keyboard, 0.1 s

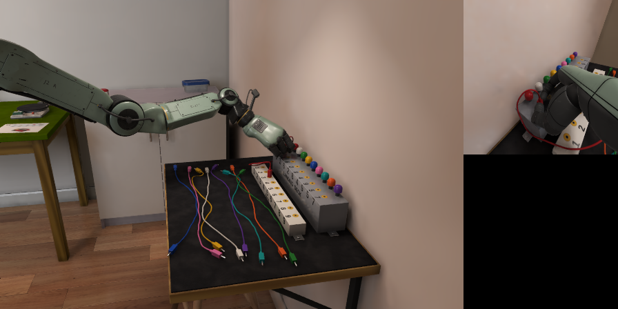R 183 438 1111, 53 78 32, 55 -3 -84, 0, tips 25 42 129, 25 67 130, 8 54 76, -14 52 67. Base. Camera 529, 0 38 93, 100 0 0

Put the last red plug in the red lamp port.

> f2
